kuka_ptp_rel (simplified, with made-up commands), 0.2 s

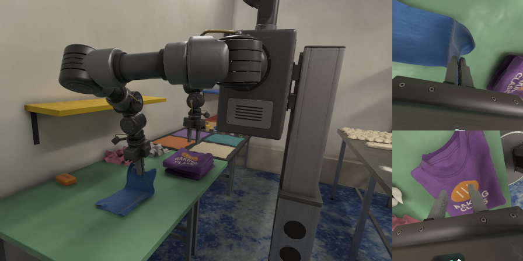R joints 97 41 -120 131 -66 -13 100, 383 -274 142, 0 0 -100, -97 25 0, 42. L joints 86 16 -115 103 -53 -8 -7, 461 70 88, 0 -21 -98, 0 -98 21, 5. Torso joints 778. Base. Camera -48 778 467, 36 -90 -23, -92 -38 6

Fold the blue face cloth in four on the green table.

R: PTP_REL {A1 0.01, A2 0.19, A3 -0.01, A4 -0.09, A5 0.05, A6 0.06, A7 -0.29}
L: PTP_REL {A1 -0.32, A2 6.45, A3 0.58, A4 2.89, A5 3.29, A6 0.34, A7 -4.50}
L: GRIP(0.0)
